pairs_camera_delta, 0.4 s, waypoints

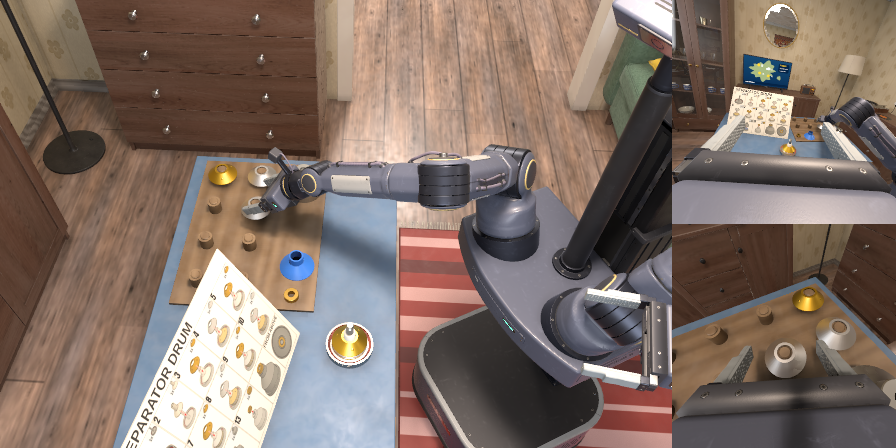R -188 -69 1511, -69 14 71, 43 -71 56, 91. L 372 156 898, -96 -16 22, 26 -81 53, 110. Base. Camera 1213, 0 -62 -78

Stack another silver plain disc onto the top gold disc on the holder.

R: position x=-11 y=+23 z=+36 | L: position x=+0 y=+0 z=+0 rotation rx=-0.1 ry=+0.0 rz=+0.0
